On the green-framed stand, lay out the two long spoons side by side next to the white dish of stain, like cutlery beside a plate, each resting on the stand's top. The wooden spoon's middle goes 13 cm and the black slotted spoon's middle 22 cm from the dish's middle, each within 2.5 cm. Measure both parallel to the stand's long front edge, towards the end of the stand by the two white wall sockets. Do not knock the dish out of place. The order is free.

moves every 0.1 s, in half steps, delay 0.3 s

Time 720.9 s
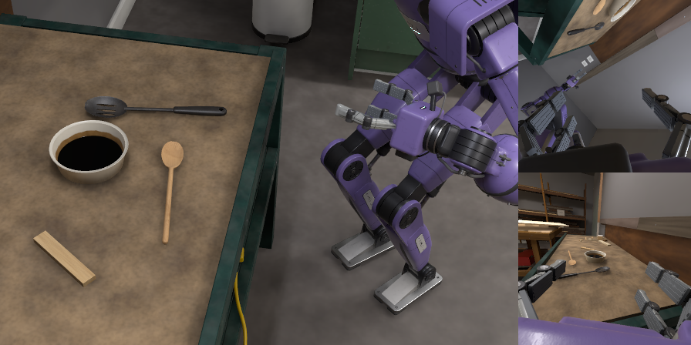C544 R463775713458507410410512543128e571778788 L558762570420507559443463427128e670806563

hold
L495502502496500501500
L487504506491500501494
L476510513482500502500
L463514521473502503492
L455516524467502503500
L453518523465502502496
L453518525465504502500
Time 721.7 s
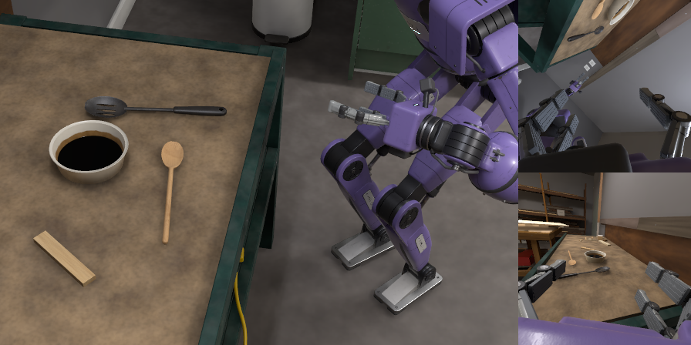C544 R464775713458507410410512543128e571778788 L554763572420512559443455431120e669805561

L453518525465506502496
L454518526464506504500
L454518526464506504496
L454518526465506502500e455466460
L456520527464508500496e449464460
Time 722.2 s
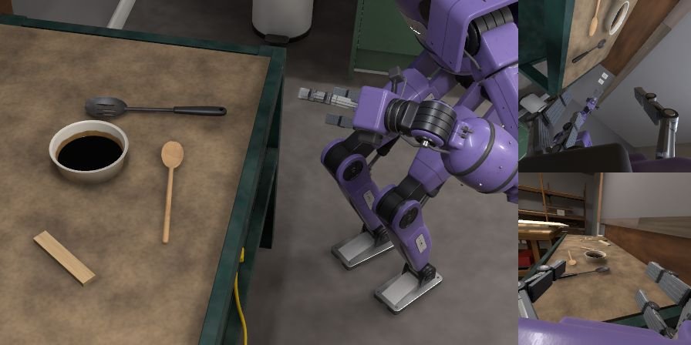C544 R463775713458507410410512543128e571778788 L541768579422528556442434453109e660798550

L456520529464510500500e446460461
L456518529465510502496
L457518529465512502500
L457518529466512500496
L457518529467512499500
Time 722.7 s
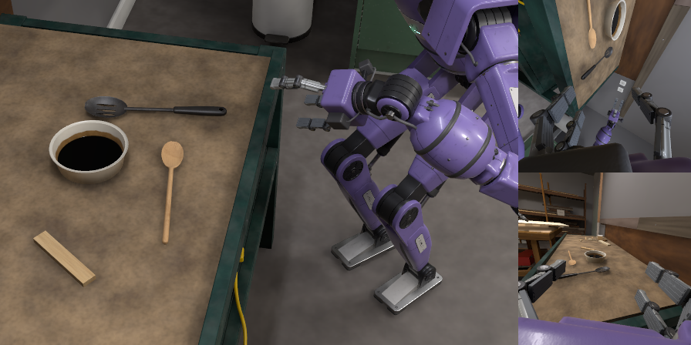C544 R463775713458507410410512543128e571777788 L528773587426545549441421483098e647788540

L459518532468514499496
L459518532468516499500
L461518533468516499497
L462518533468516499500
L462518533469518497496
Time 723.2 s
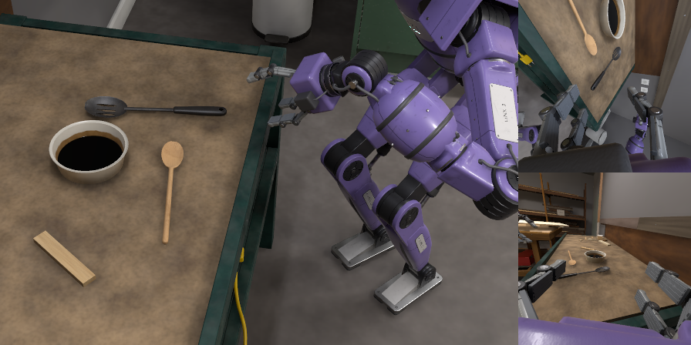C544 R463775713458507410410512543128e571777788 L516779596431559542442420516087e627780533

L462518533469518497500
L464518536469518497497
L467518537470518495500
L469518538470520495496
L469520538472522496500
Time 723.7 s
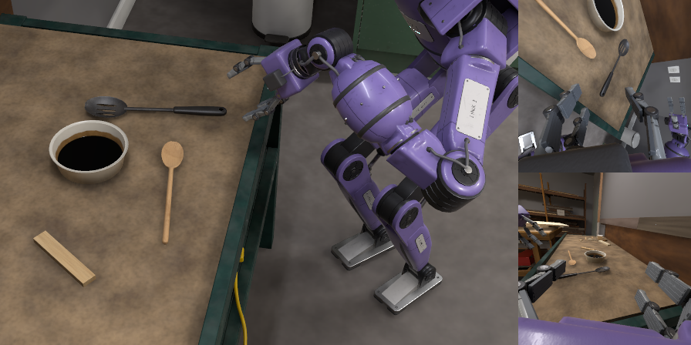C544 R463775713458507410410512543128e571777788 L505784605439572533446431548077e602777534

L470518540472522494497
L470518540472522494500
L470518540472522494497
L472520541475522493500
L473518539475522493496
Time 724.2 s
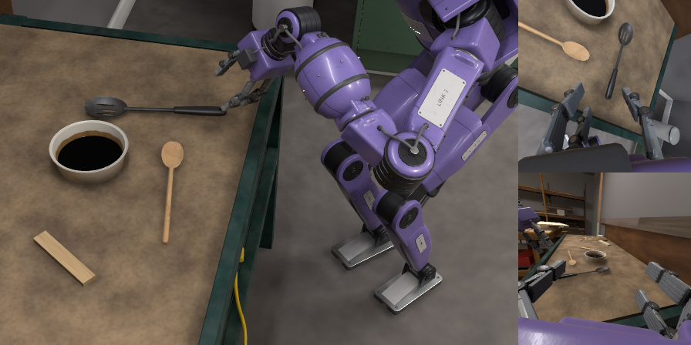C544 R463775713458507410410512543128e571777788 L496790617449583522458453578069e576771543

L473520539475524493500
L473522539476526491496
L474526537477526492500
L473530535479526494496
L475538529481526495500
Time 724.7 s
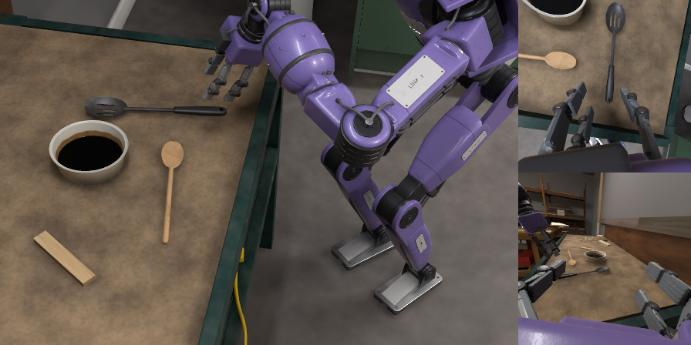C544 R463775713458507410410512543128e571777788 L488796628459591511475477594057e558766554

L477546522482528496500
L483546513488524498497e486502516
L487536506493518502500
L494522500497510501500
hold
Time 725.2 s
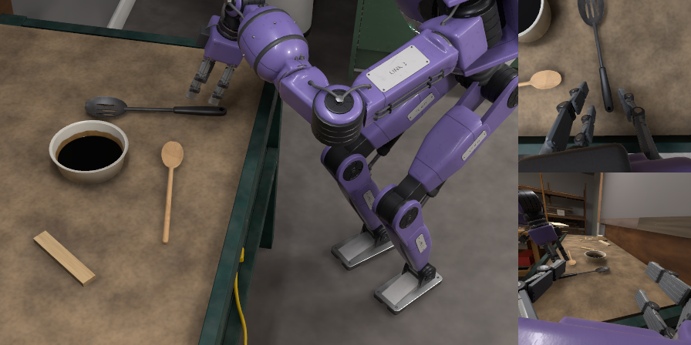C544 R463775713458507410410512543128e571778788 L482807635466594504499495600050e549764564

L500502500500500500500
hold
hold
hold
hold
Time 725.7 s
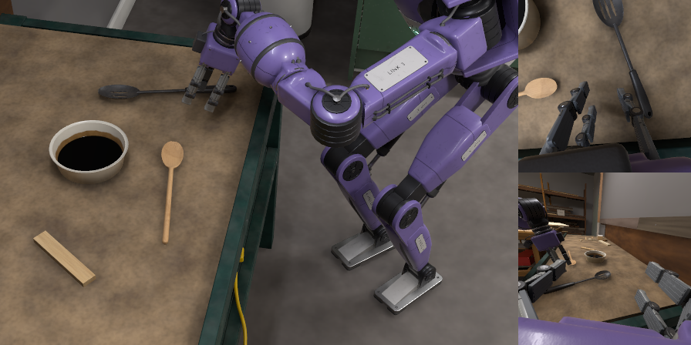C544 R463775713458507410410512543128e571778788 L481810635465594504504497600050e549765564

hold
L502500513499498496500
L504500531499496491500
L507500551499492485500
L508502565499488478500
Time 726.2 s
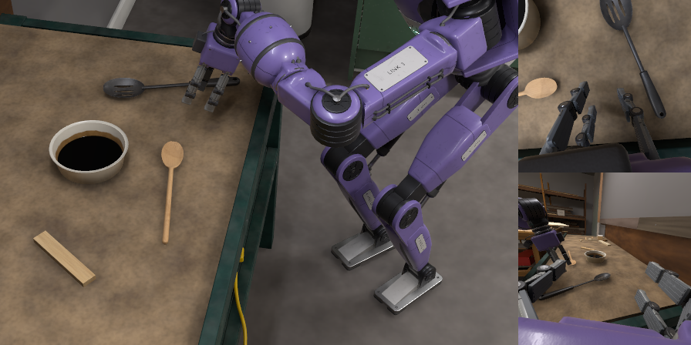C544 R463775713458507410410512543128e571778788 L481810636466594504504497600050e549765564

L509508576500486477500
L509516576499486478500
L507522564499490480500
L506522549497492484500
L504526529499494491500
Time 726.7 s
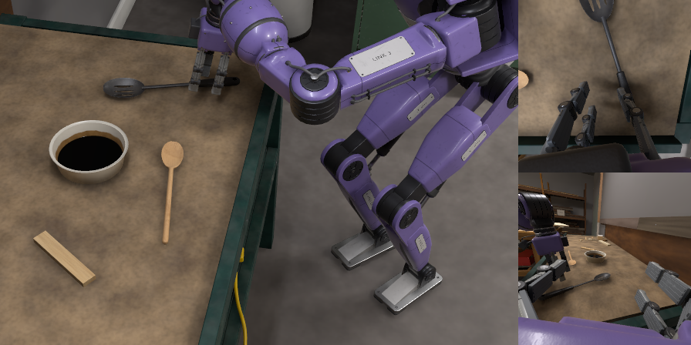C544 R463775713458507410410512543128e571778788 L483811652483598501493498600050e539764579

L501530515
L501530504
L499524502500500500500
L500514500
hold
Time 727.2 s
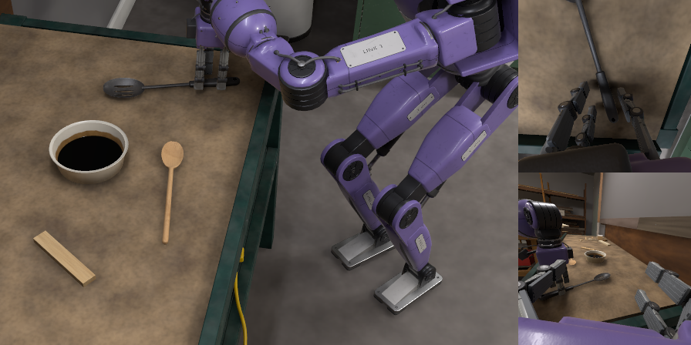C544 R463775713458507410410512543128e571778788 L484819662493600499487500599050e535768593

hold
L500500500500500500464
hold
hold
hold
hold
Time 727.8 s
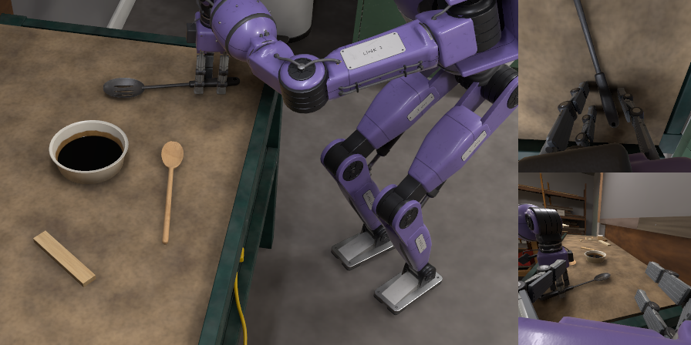C544 R463775713458507410410512543128e571778788 L484821662493600499487500599050e535769593

hold
hold
hold
L500498500
L500492500
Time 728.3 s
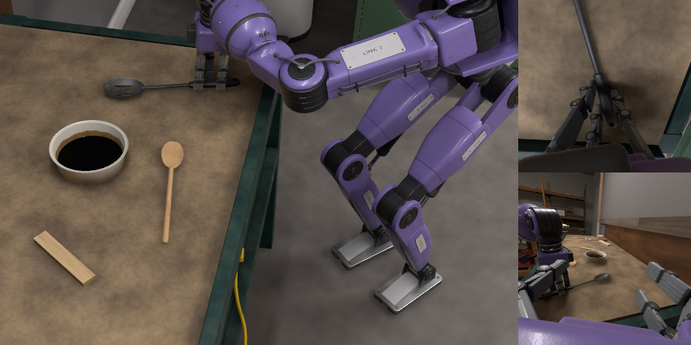C544 R463775713458507410410512543128e571778788 L484821662493600499488500599022e535769593

L500482500e496482499
L500468500
L500462500
L500476500
L500492500
hold
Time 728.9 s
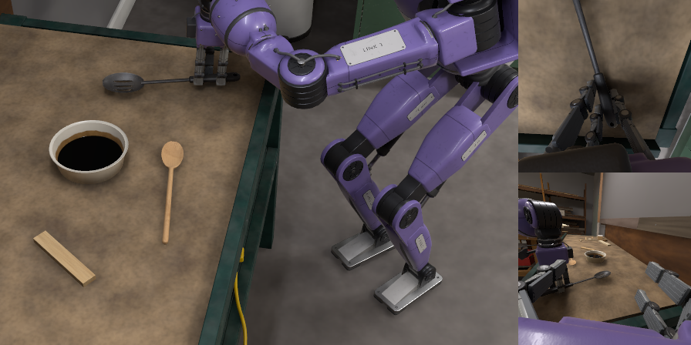C544 R463775713458507410410512543128e571778788 L484815662493600499487500599022e534765593

hold
L490494492502504505500
L475488480502508511500
L455482465505514517500
L438480454503522520500
L424486445499526515500
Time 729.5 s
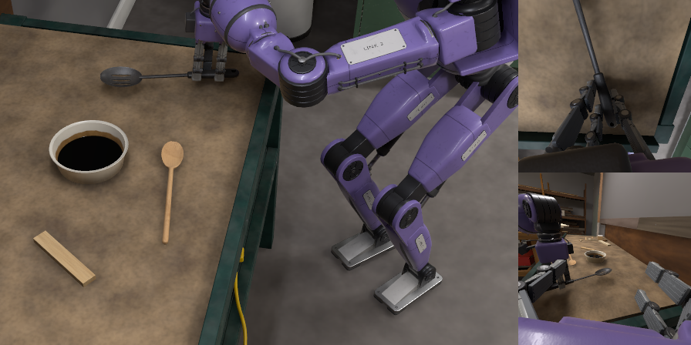C544 R463775714458507410410512543128e571778788 L482813661490600500490499599022e534764592

L417498442496526505500
L420514450494524494500
L434526459493520485500
L456532474495512485500
L476534485497506490500
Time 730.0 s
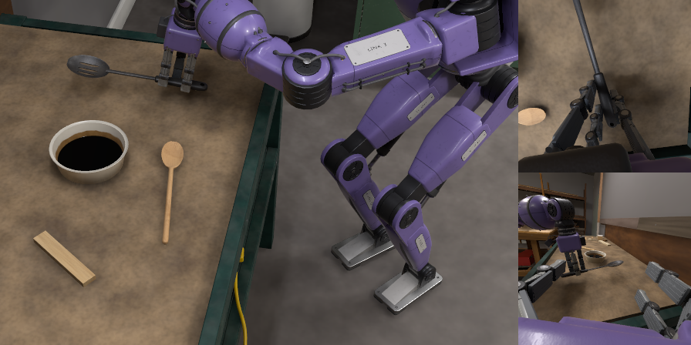C544 R463775713458507410410512543128e571778788 L463811647482598504512498599022e536761587

L489534494497504497500
L496530499498502499518
L499518502
hold
hold
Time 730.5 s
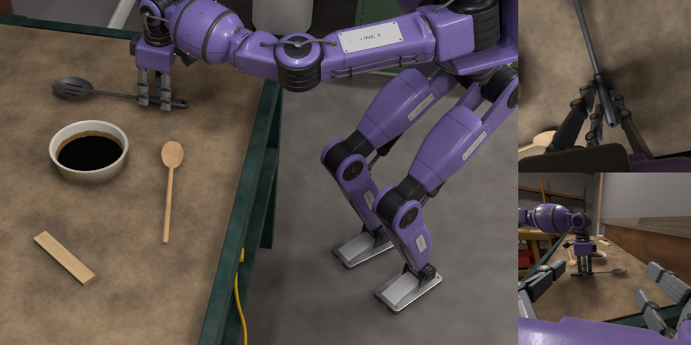C544 R463775713458507410410512543128e571778788 L454820642493600502521500598022e532761599

hold
hold
hold
hold
L500484500e499484496
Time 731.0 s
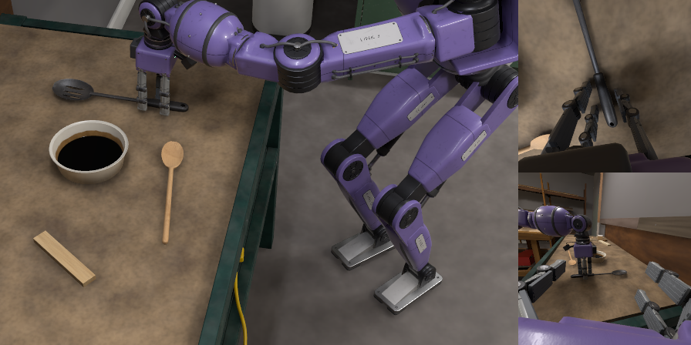C544 R463775713458507410410512543128e571778788 L454821642493600502521500598040e532761599

L501464496
L504450484498506506500
L506448470498514512500
L508460454496522516500
L510474444496526518500
L511480440493528519500
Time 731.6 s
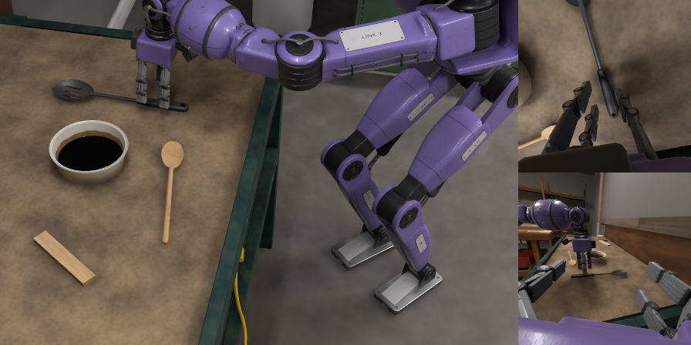C544 R463775714458507410410512543128e571778788 L455811638488599501526502597040e533756592

L511480440493528519500
L511482440491528518500e539492429
L510484438488528515500
L508488437487530512500
L509492435487530508500
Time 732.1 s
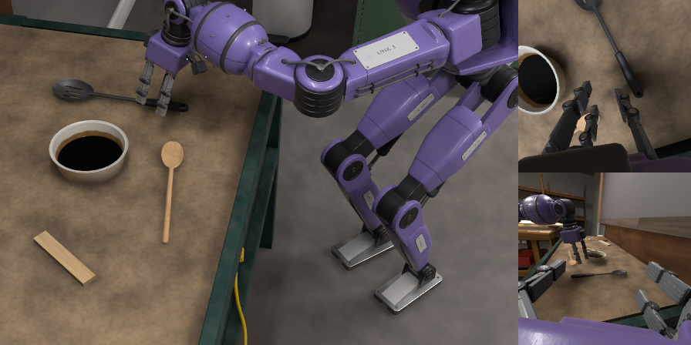C544 R463775714458507410410512543128e571778788 L458805624472596500547514587040e540756575

L509494435483530505500
L509496435482530502500
L508500437483530500500
L507500434482530498500
L507500434481530495500
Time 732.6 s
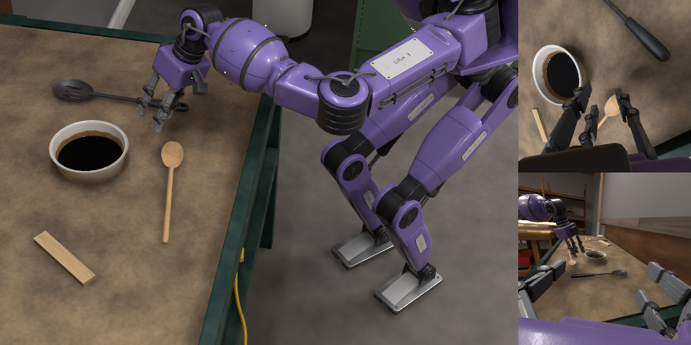C544 R463775713458507410410512543128e571778788 L460802606462593496568530567040e550754560

L506500436482530496500e521480478
L508500437482528496500
L509498435482528498500
L508500437482530496500
L506502436482530496497
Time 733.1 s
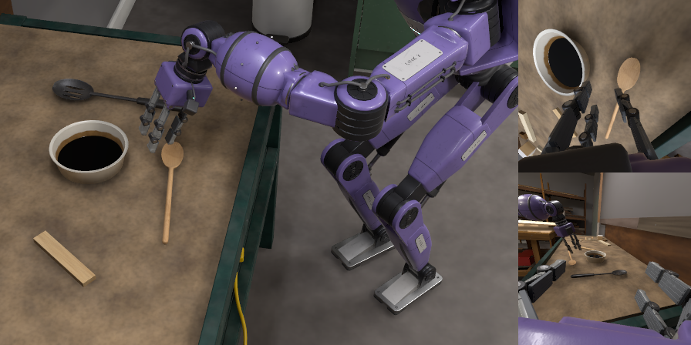C544 R463775713458507410410512543128e571778788 L462802586463592491585538536040e559749551

L507506432482530496500
L509512429482530496500
L508522424485528495500
L508532424487526495500
L507530439491518497500
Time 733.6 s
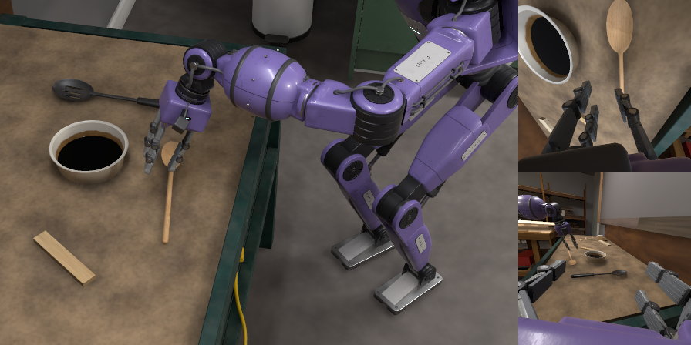C544 R463775714458507410410512543128e571778788 L464804568463592486593538503037e565748545

L506520460494512498500e514502490
L502510482e506498496
Le503498499
L500500500
hold
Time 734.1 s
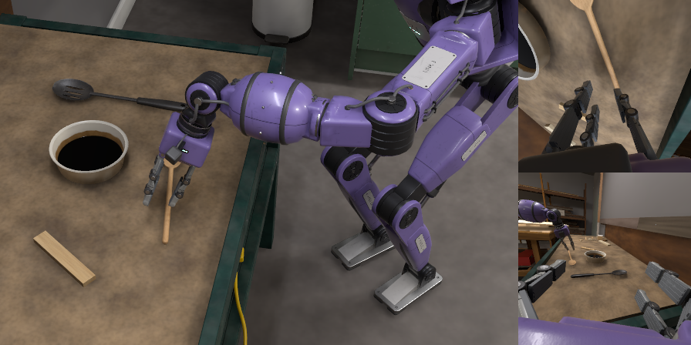C544 R463775713458507410410512543128e571778788 L466810554464592485593534486037e570750542

L500502500
L501504498501498496500
L501506496506496489500
L501508496511494483500
L503512497514492479500
L505512493514492478500
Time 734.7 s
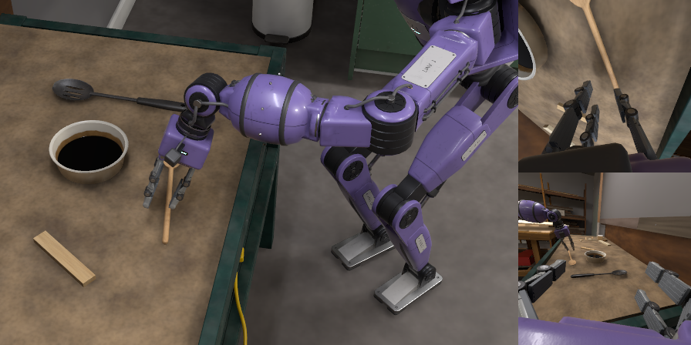C544 R463775713458507410410512543128e571778788 L466811553466593486594532487037e569750542

L503512492513492475500
L502512494513492475500
L502516494513492477500
L502520494509492482500
L503524499504494489500
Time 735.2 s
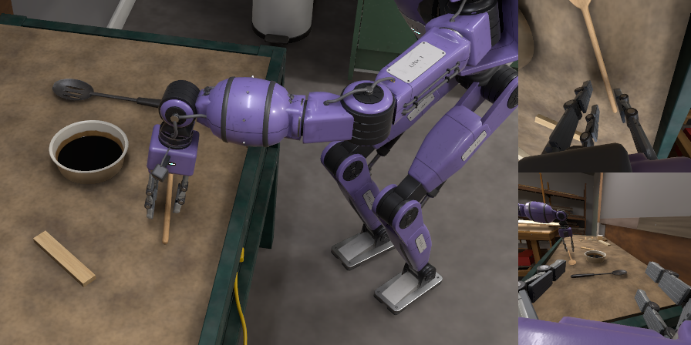C544 R464775713458507410410512543128e571778788 L467814552488599497599512497037e560750549

L500526500
L501526498499500497500
L501516498
L500506500
hold
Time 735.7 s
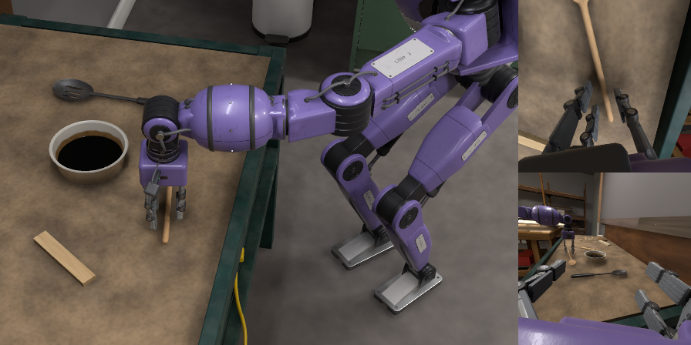C544 R463775713458507410410512543128e571778788 L467820551500600503600500502037e551753558

hold
L500502500500500500469
hold
hold
hold
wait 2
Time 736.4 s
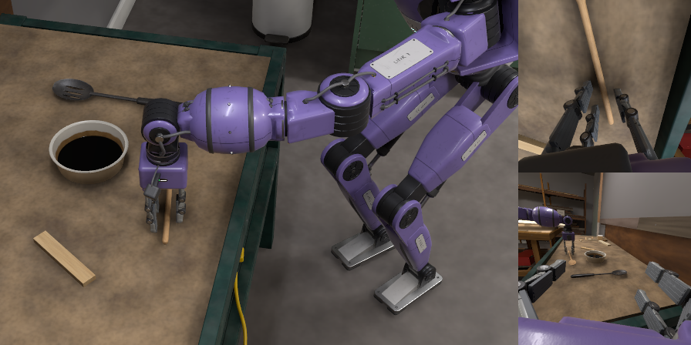C544 R463775713458507410410512543128e571778788 L467821551500600502600500502037e551754559

hold
L500498500
L500494500
L500486500
L500474500
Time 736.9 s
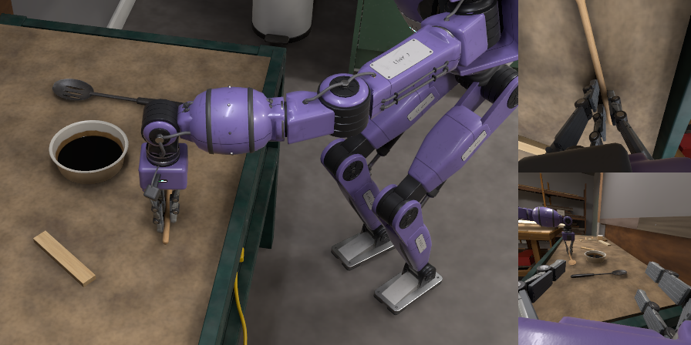C544 R463775713458507410410512543128e571778788 L467822551500600502600500502011e551754559

L500464500
L500468500
L500484500
hold
hold
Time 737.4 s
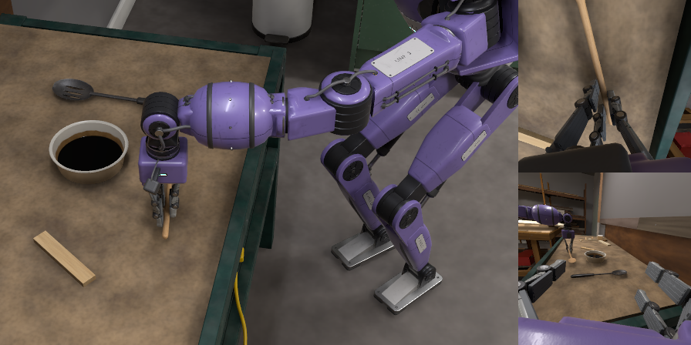C544 R463775713458507410410512543128e571778788 L467816551500600502600500502011e551752558

L497498509501496504500
L495492519498490510500e521492478
L495488530496482516500e531488467
L494484540495476519500
L494484547496474524500
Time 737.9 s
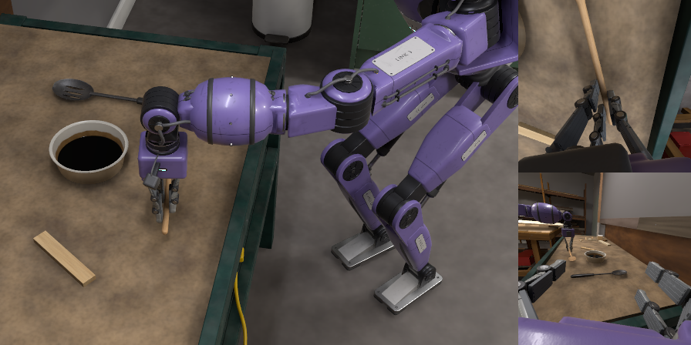C544 R463775713458507410410512543128e571778788 L467814552498600502600502504011e553750556

L491482548497474525500
L490484550500472523500
L489486553503470522500
L488488557506470519500
L487490559509470516500
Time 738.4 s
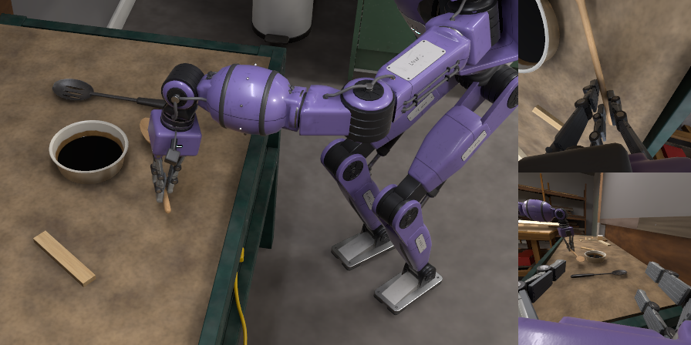C544 R463775713458507410410512543128e571778788 L465810563479598495595521524011e561749549

L486494563512468515500
L484498562515468512500
L482498562516468508500e475506523
L481498563518468504500e471506528
L483500564518468502500e468504531
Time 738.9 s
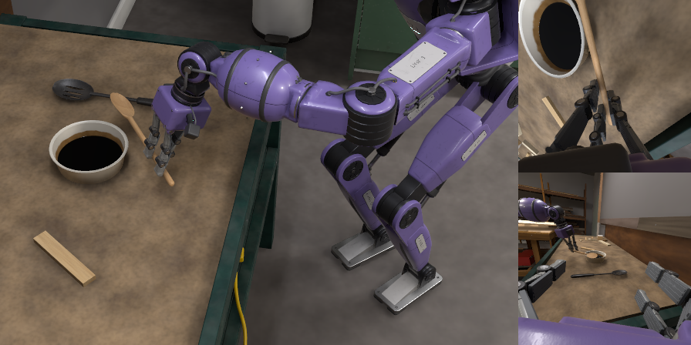C544 R463775713458507410410512543128e571778788 L462807579464593491578535552011e561751549

L484504562519468500500e466510535
L483506560517468495500e463510542
L481510557516468491500
L481512557514468486500
L483514553512470483500
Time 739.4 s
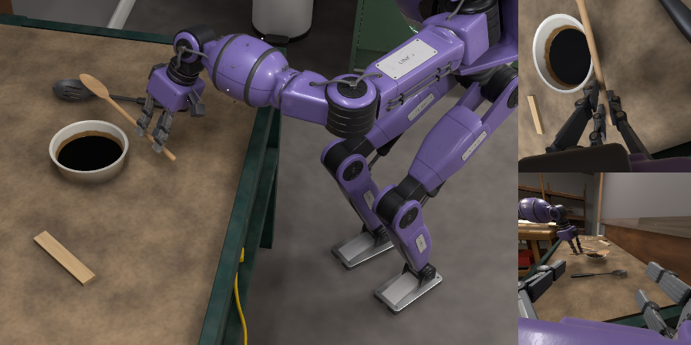C544 R463775713458507410410512543128e571777788 L457807598464593496553524581011e550753559

L480516548509474480500
L482518544508476477500
L483520541506476477500
L487520536505480481500
L490522526503486486500
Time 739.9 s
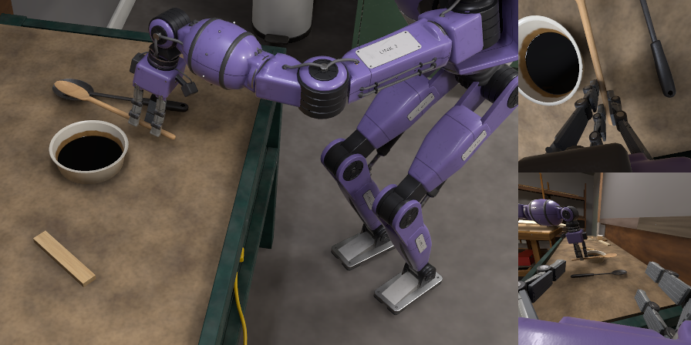C544 R463775713458507410410512543128e571777788 L452812612482598499530507595011e538754579

L494526517501490492500
L495528507499494496500
L497528501
L500518500
L500506500
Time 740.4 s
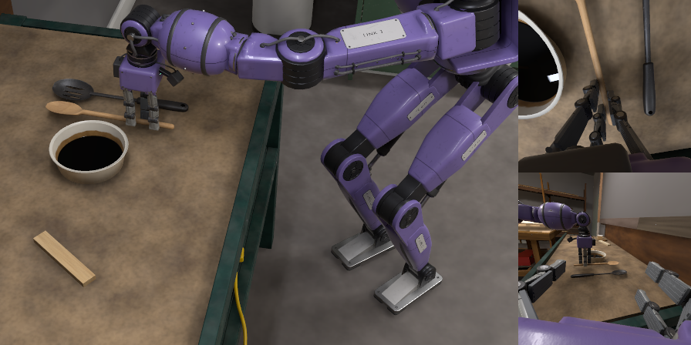C544 R463775713458507410410512543128e571777788 L449818620497600501516500599011e532755597

hold
hold
L500500500500500500517
hold
hold
hold
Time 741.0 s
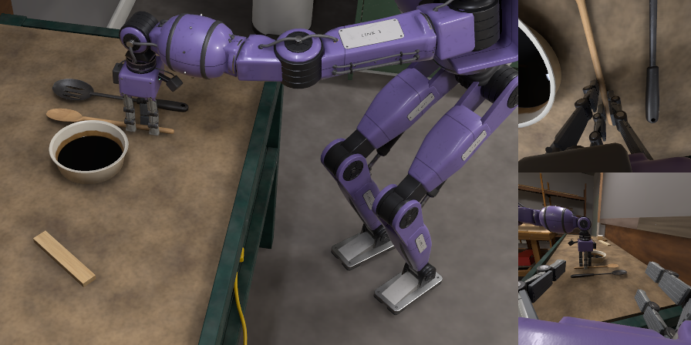C544 R463775713458507410410512543128e571778788 L449821620497600500516500599011e532757597

hold
hold
L500492500
L500476500
L506454500501500503508
L517436500501500504500e513468447
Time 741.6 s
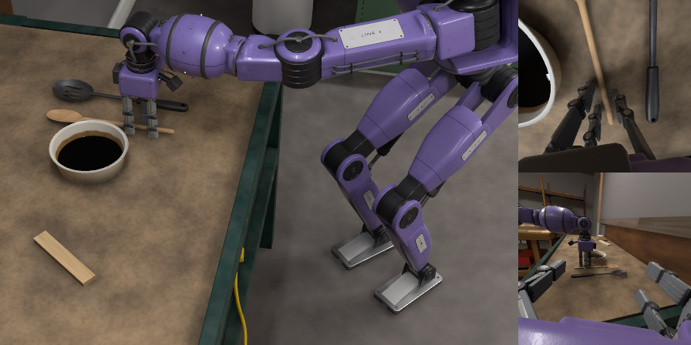C544 R463775713458507410410512543128e571778788 L449821620497600500516500599028e532757597

L532430499501500509530e521470425
L549436499501500515500
L562440499500500519540
L571442498501500522537
L575442499501500522538
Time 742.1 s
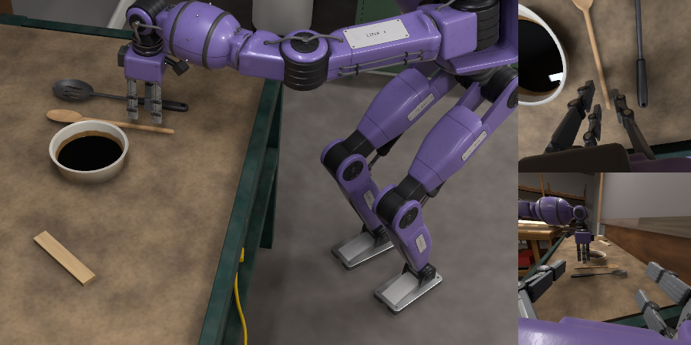C544 R463775714458507410410512543128e571778788 L453808620493600500516501599031e534751586

R500500500 L572446501501500520500
L561454501502500518519
L542468500502500511500
L525480501500500506500
L510492502
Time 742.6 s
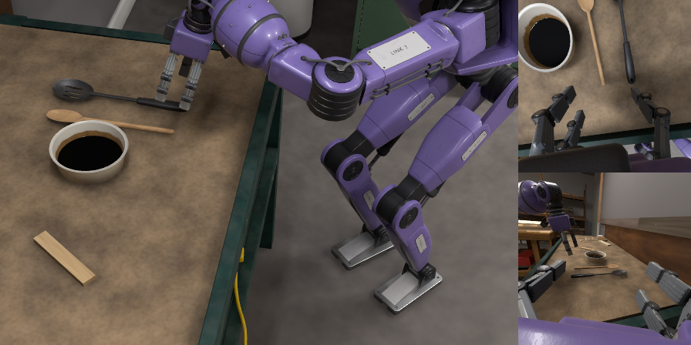C544 R464775713458507410410512543128e571778788 L471792620471596500515505599103e548748562

L502496501
hold
hold
hold
hold
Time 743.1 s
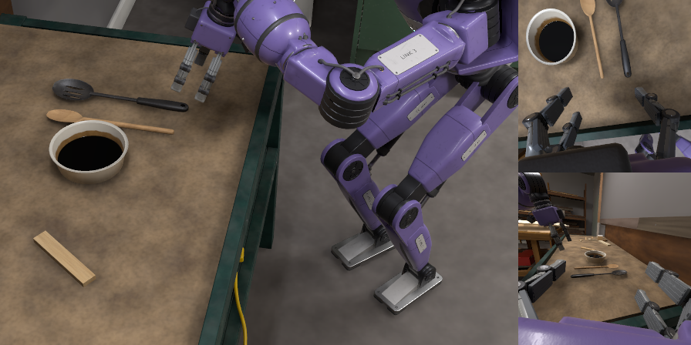C544 R463775713458507410410512543128e571778788 L478787620465594500514506599110e552747557

hold
hold
hold
hold
hold
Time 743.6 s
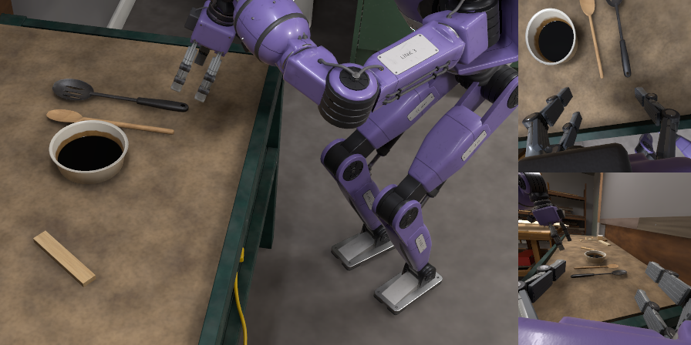C544 R463775713458507410410512543128e571778788 L478787620465594500514506599110e552747557

hold
hold
